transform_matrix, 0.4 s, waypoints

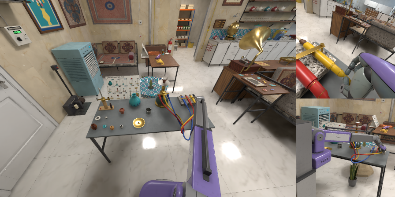R 880 -349 50, 28 14 -95, 38 -92 -3, 0, tips 17 38 103, 19 58 106, 7 32 70, -8 29 64, -17 31 57. Base. Camera 40 174 858, 76 4 -65, 5 -100 0
matrix: 0.881 0.380 0.281 0.880 0.353 -0.924 0.144 -0.349 0.315 -0.028 -0.949 0.050; gripper: 0.000; thumb: 0.017 0.038 0.103; index: 0.019 0.058 0.106; middle: 0.007 0.032 0.070; ring: -0.008 0.029 0.064; little: -0.017 0.031 0.057
base: 0.000 0.000 0.000

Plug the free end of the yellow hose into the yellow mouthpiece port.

matrix: 0.879 0.385 0.281 0.878 0.358 -0.922 0.146 -0.349 0.316 -0.028 -0.948 0.050; thumb: 0.021 0.059 0.089; index: 0.025 0.036 0.088; middle: 0.007 0.033 0.070; ring: -0.008 0.029 0.063
